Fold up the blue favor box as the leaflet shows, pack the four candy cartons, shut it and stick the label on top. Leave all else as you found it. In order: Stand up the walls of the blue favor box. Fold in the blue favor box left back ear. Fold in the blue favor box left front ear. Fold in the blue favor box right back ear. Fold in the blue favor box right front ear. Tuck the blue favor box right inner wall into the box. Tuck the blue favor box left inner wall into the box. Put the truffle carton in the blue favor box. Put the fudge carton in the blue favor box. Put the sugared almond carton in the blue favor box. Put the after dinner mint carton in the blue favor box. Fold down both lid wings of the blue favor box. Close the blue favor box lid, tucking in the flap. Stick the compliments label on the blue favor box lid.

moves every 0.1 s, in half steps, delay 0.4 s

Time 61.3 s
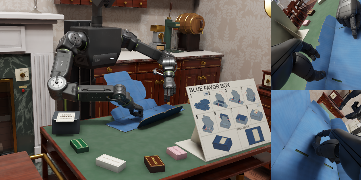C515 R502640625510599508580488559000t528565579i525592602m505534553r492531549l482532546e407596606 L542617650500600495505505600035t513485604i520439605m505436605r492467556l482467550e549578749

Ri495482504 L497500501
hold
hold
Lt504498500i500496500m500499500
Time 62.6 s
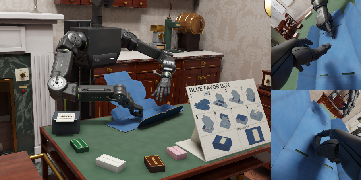C515 R502640625510599508579488559000t528565579i525592602m505534553r492531549l482532546e407596606 L537619659498600491526509596037t561439582i522389591m505389600r487428602l476448585e549577758

Lt487515514i502522516m501587478r505580495l510552508
Lt481516511m501564450r506575461l515566480
Lt484509505m501526454r502542450l511548461
Lt491506503i500506503r500509466l507518466
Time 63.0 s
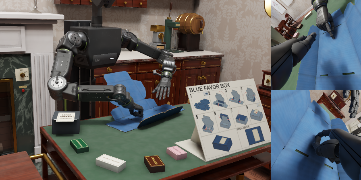C515 R502640625509599508579488560000t528565579i524592602m505534553r492531549l482532546e407596606 L537619659498600491526509596022t549415565i522382584m504380594r486383587l466401576e549577758

Lt498502500i500505502r501500488l503501486
Lm500500498r500499496l501499495
L497512501500506500500t500501499i500502501l501500498
L493534503500518500500
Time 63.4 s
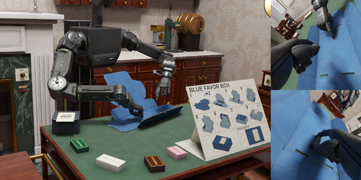C515 R502640625509599508579488560000t528565579i524592602m505534553r492531549l482532546e407596606 L537619659498600491526509596000t530431579i524403599m505466560r491469562l479468563e549577758

Ri494481505 L489564505502532501500t500501500l500500498
L484590506502544501500t500501501l500500499
R498502496i494482505 L484598506500544500500l500500499
R499480494 L487588505500534500500l500500499
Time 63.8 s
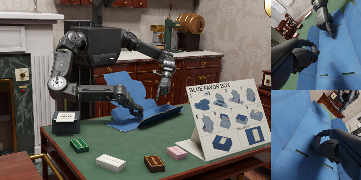C515 R502640625509599508579488560000t528565579i524592602m505534553r492531549l482532546e407596606 L537619659498600491527509596000t528433579i524408601m505467554r492468550l482469547e549577758

R490454490494506505500i495483504 L492572504500520500500
R473432483494512505500 L494554501
R442426475497524505500i501500500 L496538502
R409438459498538503500i504513497 L496522502
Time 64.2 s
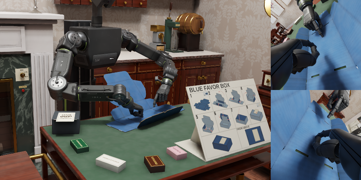C515 R502640625509599508579488560000t528565579i523592603m505534553r492531549l482532546e407596606 L535631660496600492545509589000t528434579i524408602m505467554r492468550l482469546e547581756

R381458447499550504500i505516496
R366470436499556504500i504512496 Li501502501
R358480448498558506500 Li501502501
R352492468497558508500
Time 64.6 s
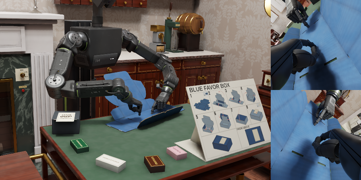C515 R499632622507600505583491555000t528565579i519576606m505534553r492531549l482532546e404592603 L534640660494600492553510585000t528434580i524407601m505467554r492468550l481469545e545585754

R354508501499554509500
R358522533499548512500 Li500505503
R383534560502538511500 Li500506503
R420542576503528509500 Li500507503
